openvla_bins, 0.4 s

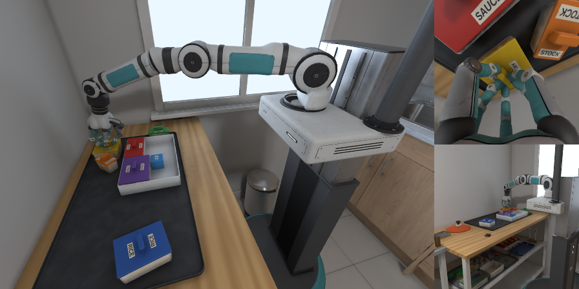R -499 -12 874, -18 81 56, -95 1 -32, 27, tips 0 -31 145, 13 -2 145, 13 12 144, -11 11 144, -11 -2 146. Base. Camera 1428, 1 -84 -55

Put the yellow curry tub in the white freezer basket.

128 123 125 128 128 128 20 128 128 128 127 126 128 127 129 128 129 129 129 128 126 128 128 128 128
